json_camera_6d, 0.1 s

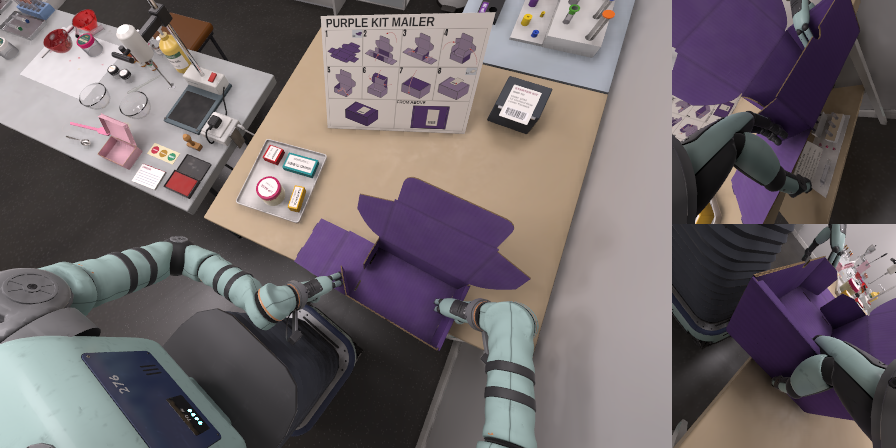R 280 222 745, 28 38 88, -83 -37 42, 5, tips 13 37 103, 17 56 104, 4 54 105. L -21 171 778, 17 29 94, -81 58 -3, 60, tips 13 -3 105, 18 -76 105, 3 -75 105. Base. Camera 1623, -13 -32 -94
{"right": {"position": [0.280, 0.222, 0.745], "rotation": [-0.488, 0.847, -0.211, -0.828, -0.372, 0.421], "gripper": 0.005, "thumb": [0.013, 0.037, 0.103], "index": [0.017, 0.056, 0.104], "middle": [0.004, 0.054, 0.105]}, "left": {"position": [-0.021, 0.171, 0.778], "rotation": [0.556, 0.761, -0.335, -0.814, 0.580, -0.034], "gripper": 0.060, "thumb": [0.013, -0.003, 0.105], "index": [0.018, -0.076, 0.105], "middle": [0.003, -0.075, 0.105]}, "base": [0.000, 0.000, 0.000]}

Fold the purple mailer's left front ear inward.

{"right": {"position": [0.283, 0.229, 0.757], "rotation": [-0.490, 0.843, -0.222, -0.827, -0.370, 0.423], "gripper": 0.000, "thumb": [0.014, 0.050, 0.098], "index": [0.017, 0.055, 0.104], "middle": [0.004, 0.046, 0.103]}, "left": {"position": [0.009, 0.166, 0.768], "rotation": [0.541, 0.771, -0.336, -0.829, 0.556, -0.059], "gripper": 0.061, "thumb": [0.013, -0.003, 0.105], "index": [0.018, -0.076, 0.105], "middle": [0.004, -0.076, 0.105]}, "base": [0.000, 0.000, 0.000]}
